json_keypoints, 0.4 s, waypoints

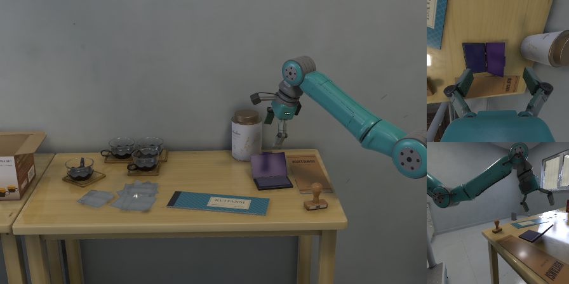R 879 -556 899, 29 -27 -92, 18 -93 33, 96. Camera 1046 1133 1554, 0 -93 -37, -100 0 -2
{"arm": {"points": [845.0, -523.1, 1009.0, 868.9, -502.1, 879.5, 889.8, -609.6, 918.0]}}

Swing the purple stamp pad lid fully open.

{"done": true}
